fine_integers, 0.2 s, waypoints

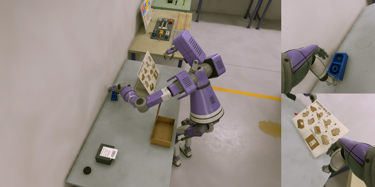R 600 -265 940, 12 13 -98, 41 89 17, 43, tips 15 18 124, 21 76 125, 4 76 125, -13 76 122. L 589 447 855, 13 7 -99, -99 -10 -14, 83, tips 14 2 124, 21 -96 125, 4 -96 125, -13 -96 122. Base. Camera -587 1132 2202, 54 -46 -71, -64 -77 2
60025,-26518,93989,6630,29744,2388,4265,1498,1820,12448,2058,7583,12519,399,7588,12530,-1280,7644,12163,58860,44660,85479,-22258,20132,-821,8285,1449,197,12446,2122,-9591,12516,388,-9586,12495,-1256,-9590,12209,0,0,0

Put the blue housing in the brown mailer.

60045,-26517,93963,6631,29746,2397,4247,1490,1836,12449,2060,7567,12517,396,7643,12518,-1282,7687,12167,59727,44089,85564,-24602,17672,-96,8309,1456,199,12448,2120,-9619,12512,386,-9601,12482,-1255,-9595,12197,-2,4,0
